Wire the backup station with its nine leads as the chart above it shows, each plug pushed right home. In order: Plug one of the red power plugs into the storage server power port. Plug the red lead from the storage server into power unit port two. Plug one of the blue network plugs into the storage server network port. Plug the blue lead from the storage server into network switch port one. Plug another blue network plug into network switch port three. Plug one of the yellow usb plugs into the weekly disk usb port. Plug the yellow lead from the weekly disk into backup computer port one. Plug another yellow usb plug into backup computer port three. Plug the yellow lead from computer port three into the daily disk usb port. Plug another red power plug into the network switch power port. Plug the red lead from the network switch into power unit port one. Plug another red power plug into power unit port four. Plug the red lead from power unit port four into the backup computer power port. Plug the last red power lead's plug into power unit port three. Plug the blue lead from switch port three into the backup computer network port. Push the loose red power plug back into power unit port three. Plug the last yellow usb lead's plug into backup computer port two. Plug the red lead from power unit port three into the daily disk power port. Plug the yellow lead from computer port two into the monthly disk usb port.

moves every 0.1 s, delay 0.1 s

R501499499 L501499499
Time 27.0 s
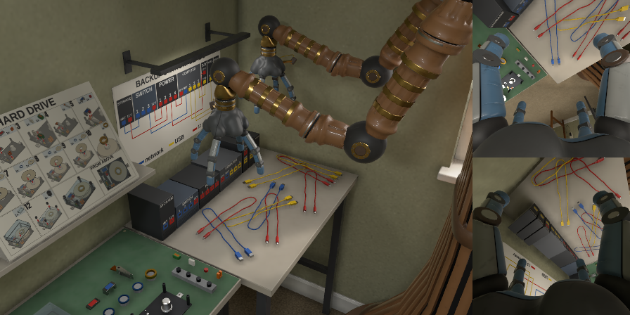C530 R526677673500600500460500409195t500390679i609500679m500609679r391500679e617633628 L488678551500600500540500591195t500610679i610500679m500390679r390500679e578640509

B500504498
B501514494
B502526489
B503537485
B504547482
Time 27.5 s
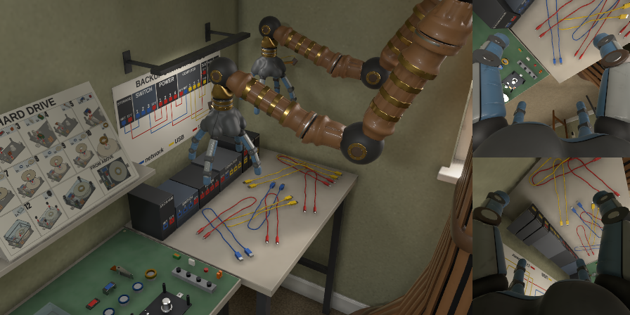C530 R526677669500600499457499410195t500390679i609500679m500609679r391500679e615633619 L484678548500600499543501590195t500610679i610500679m500390679r390500679e572640502

B505553479
B505555478
B505553478
B505547480
B504539483
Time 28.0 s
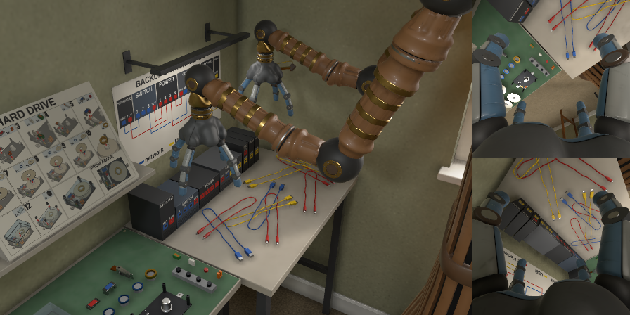C530 R521676652500600500449500414195t500390679i609500679m500609679r391500679e607633598 L470678536500600500551500586195t500610679i610500679m500390679r390500679e555640484

B502529488
B501517493
hold
hold
hold
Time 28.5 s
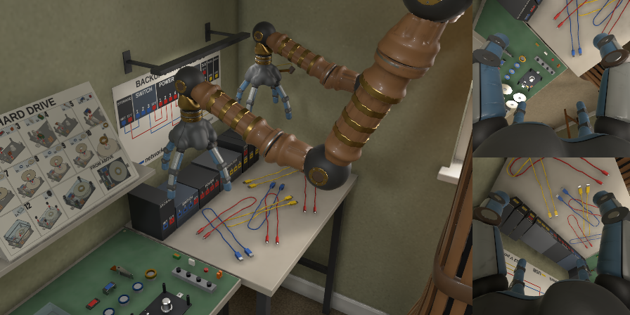C530 R521676649500600500447500415195t500390679i609500679m500609679r391500679e604634592 L466678534500600500553500585195t500610679i610500679m500390679r390500679e550640479

hold
hold
hold
Ri502500499r498500499
Ri510500496r490500496
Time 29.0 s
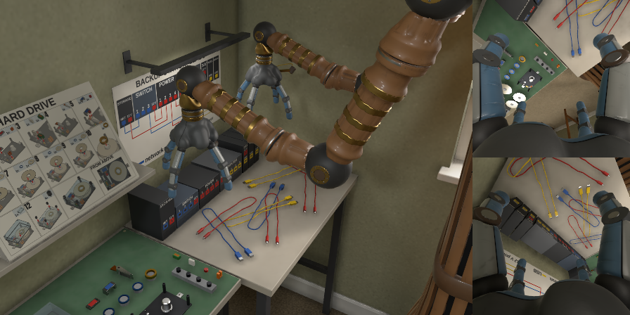C530 R521677649500600500447500415195t500390679i610500679m500609679r390500679e604633592 L466678534500600500553500585195t500610679i610500679m500390679r390500679e550640479

Ri521500490r479500490
Ri525500487r475500487
Ri522500487r478500487
Ri516500489r484500489
Ri512500491r488500491
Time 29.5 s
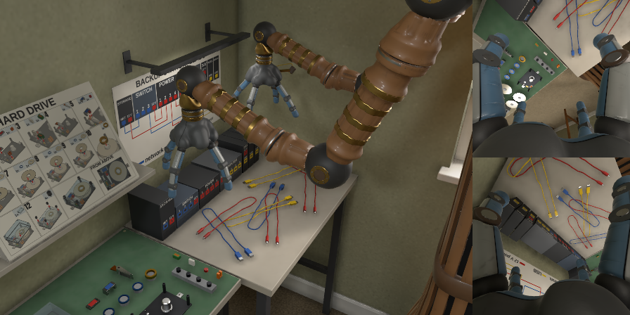C530 R521677649500600500447500415195t500390679i639500663m500609679r361500663e604633592 L466678534500600500553500585195t500610679i610500679m500390679r390500679e550640479

hold
hold
R502496498501505501500t500504500m500496500 L503492499502497503500t500495500i495500500m500505500r505500500
R502493496501511503500t500510500m500490500 L504483500505493506500t500490500i490500500m500510500r510500500
R503488492501519505500t500512500m500488500 L507472500508489510500t500488500i488500500m500512500r512500500
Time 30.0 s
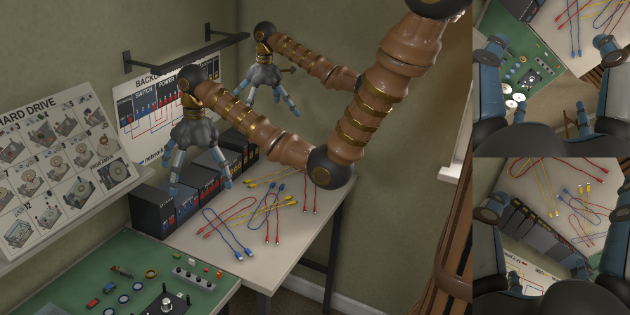C530 R521675648498600501440500420191t500395679i644500659m500605679r356500659e605634590 L467675534496600503548499588189t500605679i605500679m500395679r395500679e552641478

R504484489502526507500t500510500m500489500 L509461500512484514500t500491500i489500500m500511500r511500500
R504480487502533510500t500507500m500489500 L511452500516480517500t500493500i489500500m500511500r511500500
R504478486501538511500t500505500m500489500 L512446501520478518500t500495500i489500500m500511500r511500500
R504477486500539512500t500505500m500489500 L512449502523478518500t500495500i489500500m500511500r511500500
R503478486499538513500t500506500m500489500 L511456502525479517500t500494500i489500500m500511500r511500500
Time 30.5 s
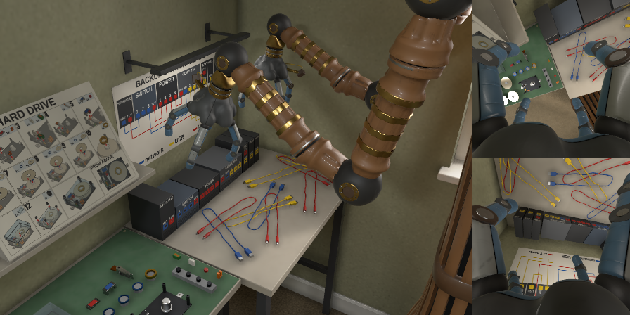C530 R522664642482598510405485473160t500408679i644500659m500587679r356500659e612640580 L471648536460588526515478596160t500592679i587500679m500413679r413500679e569646467

R503478487497538514500t500507500m500489500 L510468502524481514500t500492500i489500500m500511500r511500500
R503478487495538515500t500508500m500489500 L509479502521485512500t500492500i488500500m500512500r511500500
R503478486494537516500t500508500m500489500 L507489502516490509500t500491500i488500500m500512500r512500500
R504477486493536517500t500508500m500489500 L505496501511494506500t500491500i488500500m500512500r512500500
R504478486491536518500t500508500m500488500 L502499501506497504500t500491500i488500500m500512500r512500500
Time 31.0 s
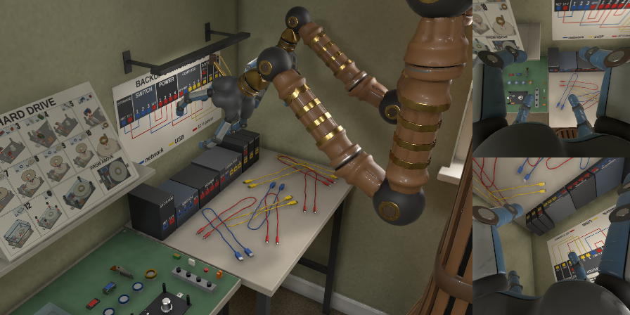C530 R523651635465591521420459544132t500419679i644500659m500571679r356500659e621644572 L474637537436566540498447585130t500580679i570500679m500430679r430500679e586648453

R504479486490535519500t500508500m500488500 L501500500t500491500i488500500m500512500r512500500
R503479486489534519500t500508500m500488500 Lt500491500i488500500m500512500r512500500
R503479486488533520500t500509500m500487500 Lt500489500i488500500m500512500r512500500
R504483487486532521500t500511500m500487500 Lt500488500i488500500m500512500r512500500
R504487486485532522500t500512500m500487498 Lt500488500i487500500m500513500r513500500
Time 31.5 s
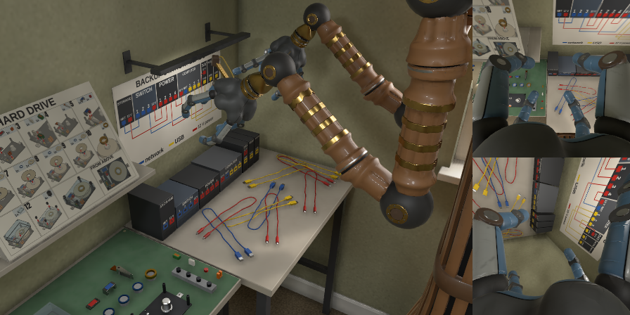C530 R524640628449580530485457589101t500433679i644500659m500553679r356500659e632646565 L474637537435564540498446584097t500564679i553500679m500447679r447500679e587648452

R504491486484531523500t500512500m500487492 Lt500487500i487500500m500513500r513500500
R504495486484528523500t500513500m500488488 Lt500487500i487500500m500513500r513500500
R504498488485525521500t500513500m500489486 Lt500487500i487500500m500513500r513500500
R503500489487521519500t500513495m500489490 Lt500487500i494500500m500506500r506500500
R502500492491514514500t500513490m500488495 Lt500487500i494500500m500506500r506500500
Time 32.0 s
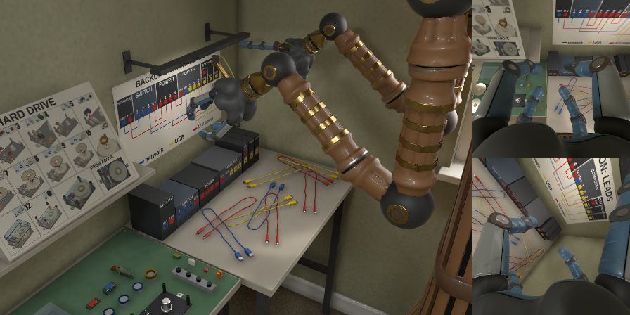C530 R525637621437567539545491589062t500453678i644500659m500534664r356500659e648648559 L474637537435564540498446584059t500544679i535500679m500465679r465500679e587648452

R502500495494508509500t500511488m500489499 Lt500487500i496500500m500504500r504500500
R501500497497504504500t500512488m500495500 Lt500495497i489500496m500511496r511500496
R501500499t500511493m500496500 Lt500498499i498500499m500502499r502500499
Lt500498500
Rt500505499
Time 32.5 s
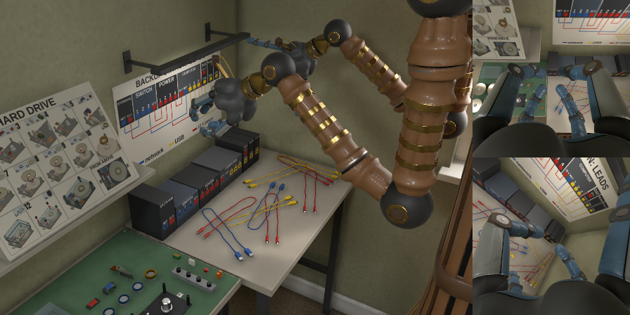C530 R525637620435564540553500585033t500471663i644500659m500524663r356500659e652648558 L474637537435564540498446584043t500534678i529500678m500471678r470500678e587648452

Rt500504500 Li502500501m500498501r498500501
Rt500504500
R502499499t500499499i501500499m500497498r499500499 L502499499
R503499499t500502500i502500498m500500499r498500498 L503499499
Rt500502500m500501500
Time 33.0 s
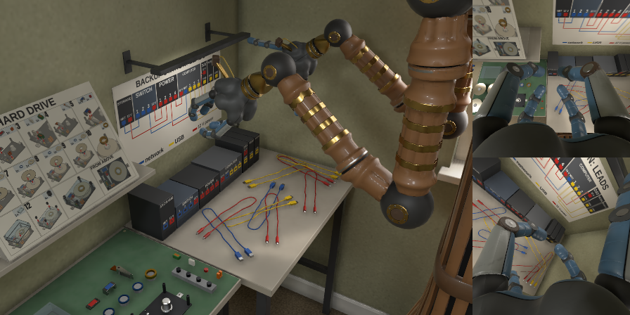C530 R526637620435564540552500585028t500474663i644500660m500522662r356500660e652648557 L474637537435564540498446584043t500531679i531500679m500469679r469500679e587648452

Ri503500497m500501501r497500497
hold
hold
R501500499 L501500500
R501503499i504500496r496500496e499504501 L501504499e499504502
R501508499e499510501 L501508499e499510502
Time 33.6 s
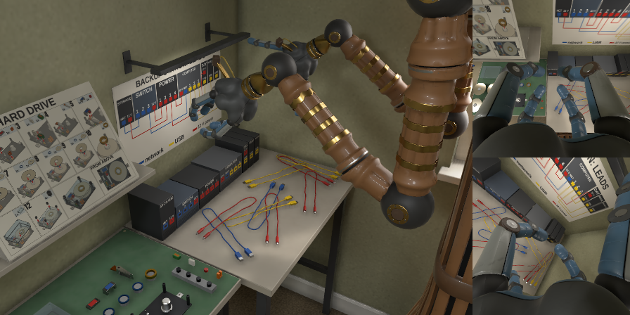C530 R526638620435564540553500585026t500477663i643500660m500523663r357500660e652648557 L474638537435564540498446584043t500531679i531500679m500469679r469500679e587648452

R501512500e498514501 L501512499e498514501
R501516500e499517500 L501516499e498517501
R501521499e500519500 L501521500e500519500
R501524499e502520499 L501524500e501520499
R501522499e501520499 L501523499e501520499
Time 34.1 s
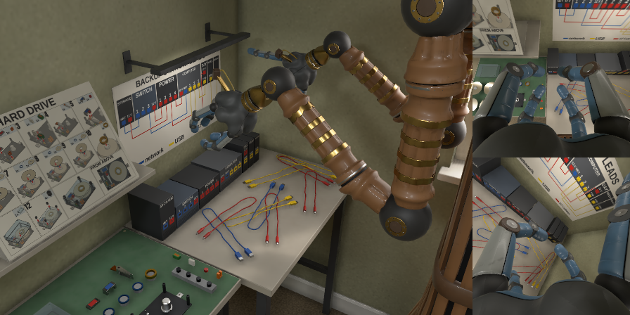C530 R526648620435564540552500585026t500477663i643500660m500523663r357500660e653658557 L474649537435564540498446584043t500531679i531500679m500469679r469500679e588658452

R501521500e500520500 L501521499e500520500
R501519499e500520500 L501519499e499520501
R501517499e499520501 L501517500e498520502
R501518500e499520501 L501518500e498520502
R501520500e499520500 L501519499e499520501
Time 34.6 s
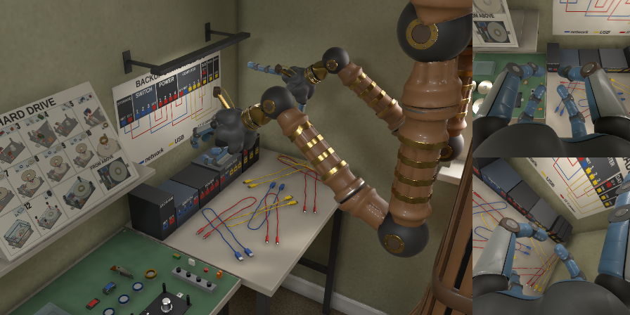C530 R526660620435564540552500585026t500477663i643500660m500523663r357500660e653669557 L474660537435564540498446584043t500531679i531500679m500469679r469500679e588669452

R501519499e499520500 L501519499e499520501
R501519499e499520500 L501519499e499520501
R501518499e499520500 L501519499e499520501
R501517500e498520501 L501518499e498520501
R501519500e499520500 L501518500e498520501
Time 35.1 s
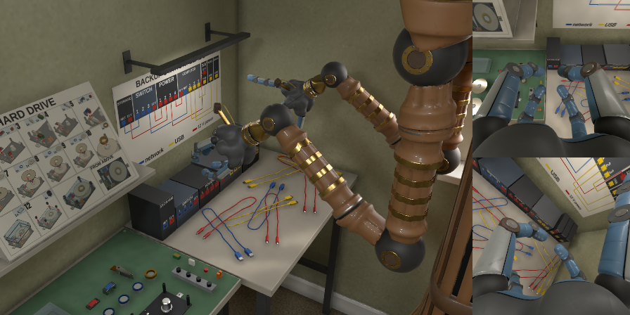C530 R526671620435564540553500585026t500477663i643500660m500523663r357500660e653680557 L474671537435564540498446584043t500531679i531500679m500469679r469500679e588680451

R501519499e499520500 L501518500e499520502
R501519499e499520500 L501519499e499520501
R501519499e499520500 L501520499e499520500
R501520500e499520500 L501520500e499520501
R501519499e499520501 L501519500e499520501
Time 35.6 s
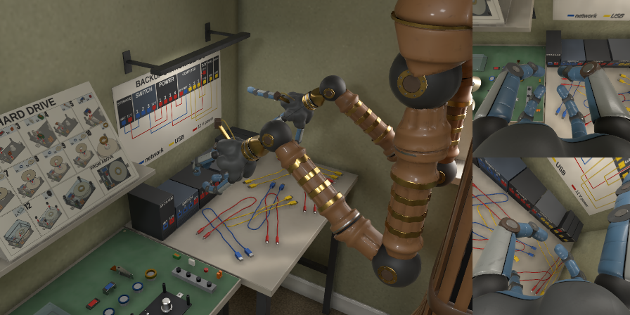C530 R526682620435564540553500585026t500477663i643500660m500523663r357500660e653691557 L474683537435564540498446584043t500531679i531500679m500469679r469500679e588691451

R501519499e499520501 L501519499e499520501
R501519500e499520500 L501519499e499520501
R501518500e499520500 L501518499e499520501
R501518499e499520501 L501518500e498520501
R501519499e499520501 L501518500e498520501
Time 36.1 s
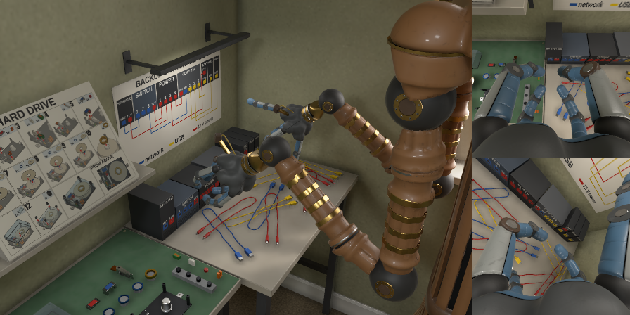C530 R526693620435564540552500585026t500477663i643500660m500523663r357500660e653703557 L474693537435564540498446584043t500531679i531500679m500469679r469500679e588703451

R501517500e498520500 L501517499e498520502
R501513500e495520501 L501514499e497520503
R500509499e496515501 L501509500e497515503
R500505499e498507501 L501505500e498507502
L501501499
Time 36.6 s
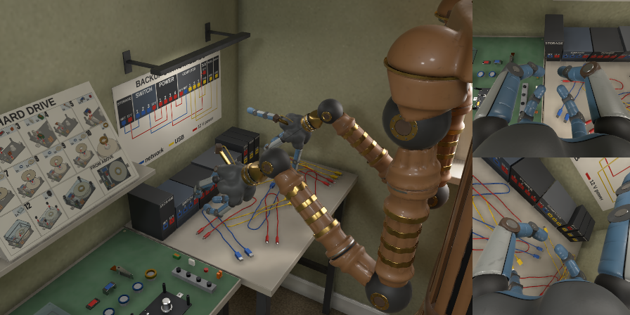C530 R525700620435564540552500585026t500477663i643500660m500523663r357500660e652711558 L474700537435564540499446584043t500531679i531500679m500469679r469500679e587711452

hold
hold
hold
R495500494501497497500t500502500i503500498m500498500r497500498 L494503497500500501500
R487499488502493493500t500502498i502500498m500497498r498500498 L485506493501500502500
R475499480504487487500t500502500i502500498m500498500r498500498 L472511488502500503500
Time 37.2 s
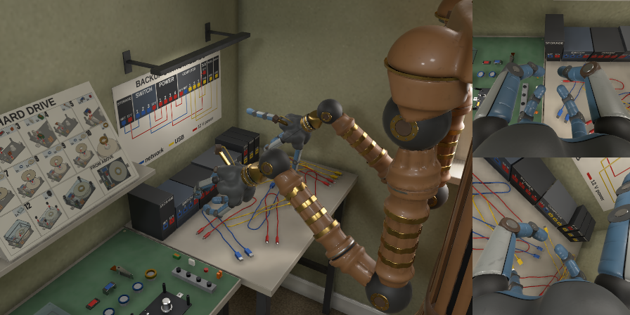C530 R524700618436566539549497587025t500478663i644500659m500522663r356500659e648711559 L472701536434564540499446584043t500531679i531500679m500469679r469500679e587711452

R465500473506480482500t500502499i500500499m500497498r500500499 L461515484503500504500
R457505466506475479500t500500501i501500499m500500501r499500499 L452519481504501505500
R454510462505473478500 L445520477504501507500
R455519463504472479500 L442519475504500507500
R457528466503472482500 L443517476504500507500
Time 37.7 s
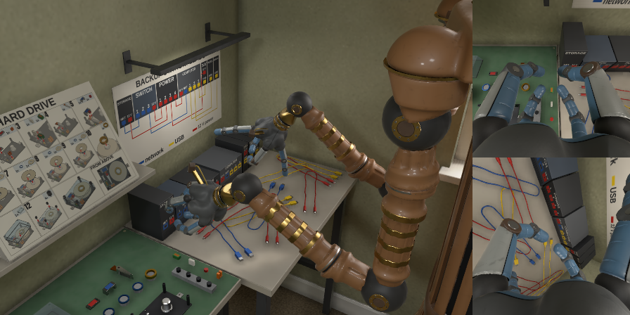C530 R502705601450584522503476597022t500479663i646500657m500521663r354500657e616706565 L446711527429555544505441581042t500531679i531500679m500469679r469500679e582711455

R460536467501473484500 L449512479504500507500
R462540469499473486500 L457507481504500506500
R463543470498473488500 L469503486503500504500
R464543471497473490500 L481500492501499503500
R468538474497476492500 L492499496500499502500
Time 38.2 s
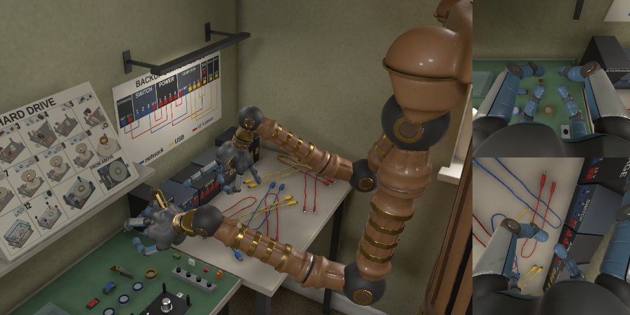C530 R480727582471596502447482583022t500479663i646500657m500521663r354500657e594697568 L422716517425546548510437577042t500531679i531500679m500469679r469500679e572710459

R473532479497480494500
R481523485497485497500
R489514490497491499500
R496506495498496500500
hold
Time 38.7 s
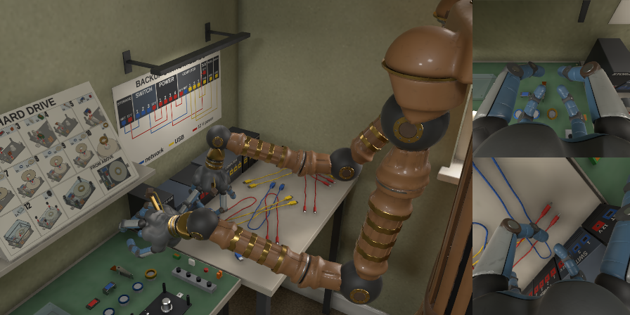C530 R468741572483598491423492563022t500479663i646500657m500521663r354500657e583690569 L420716517424545547511437577042t500531679i531500679m500469679r469500679e572710459

hold
hold
hold
R501500501 L500499501
R500500502
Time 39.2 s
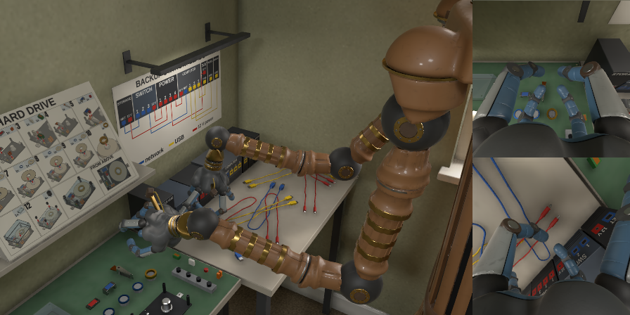C530 R468741572482598490423492563022t500479663i646500657m500521663r354500657e583690569 L420716517424545547511437577042t500531679i531500679m500469679r469500679e572710459

L501498501
hold
R502499500 L502499501
hold
R501501499501500499500
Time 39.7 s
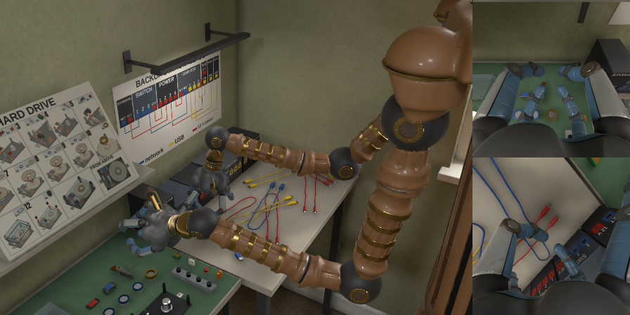C530 R468741573482598490423492563022t500479663i646500657m500521663r354500657e583690569 L420716517424545547511437577042t500531679i531500679m500469679r469500679e572710459

R499504497503500498500
R496510493506501496500
R493517490509501493500
R492520489510501492500
R494522490510501493500
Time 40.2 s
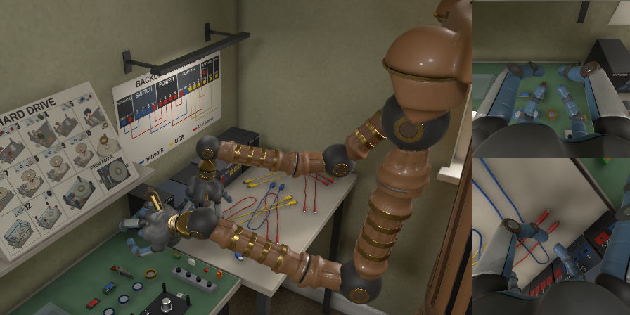C530 R465749569492600503423492563022t500479663i646500657m500520663r354500657e575684566 L420716517424545547511437577042t500531679i531500679m500469679r469500679e572710459

R495521492507500495500
R497517495504500497500
R500512499
R501511500
R502512501t500500504m501496501
